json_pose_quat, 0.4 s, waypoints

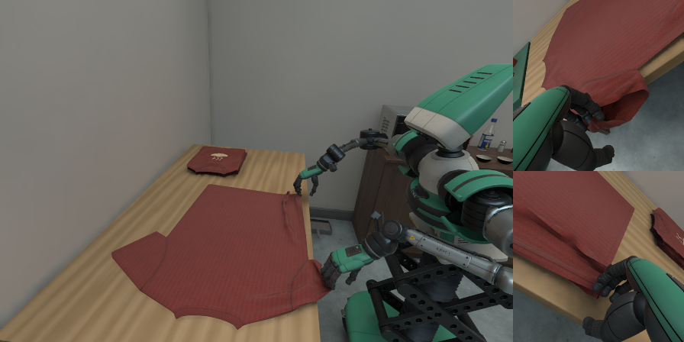R 495 -213 837, -1 0 -100, 100 -1 -1, 38, tips 15 22 124, 21 74 126, 4 75 126, -13 72 122, -28 74 110. L 415 281 836, -1 -1 -100, -100 -1 1, 36, tips 15 -22 124, 21 -74 125, 4 -74 125, -13 -72 122, -28 -73 110. Base. Camera 603 891 1434, 10 -90 -42, -99 -13 4
{"right": {"position": [0.495, -0.213, 0.837], "rotation": [0.002, -0.710, -0.704, 0.004], "gripper": 0.038, "thumb": [0.015, 0.022, 0.124], "index": [0.021, 0.074, 0.126], "middle": [0.004, 0.075, 0.126], "ring": [-0.013, 0.072, 0.122], "little": [-0.028, 0.074, 0.110]}, "left": {"position": [0.415, 0.281, 0.836], "rotation": [0.007, 0.710, -0.704, -0.001], "gripper": 0.036, "thumb": [0.015, -0.022, 0.124], "index": [0.021, -0.074, 0.125], "middle": [0.004, -0.074, 0.125], "ring": [-0.013, -0.072, 0.122], "little": [-0.028, -0.073, 0.110]}, "base": [0.000, 0.000, 0.000]}

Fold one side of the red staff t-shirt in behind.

{"right": {"position": [0.497, -0.211, 0.864], "rotation": [0.001, -0.710, -0.704, 0.004], "gripper": 0.034, "index": [0.021, 0.070, 0.126], "middle": [0.004, 0.071, 0.126], "ring": [-0.013, 0.071, 0.122], "little": [-0.028, 0.074, 0.109]}, "left": {"position": [0.417, 0.278, 0.865], "gripper": 0.034, "thumb": [0.015, -0.022, 0.125], "index": [0.021, -0.071, 0.125], "middle": [0.004, -0.072, 0.125]}}
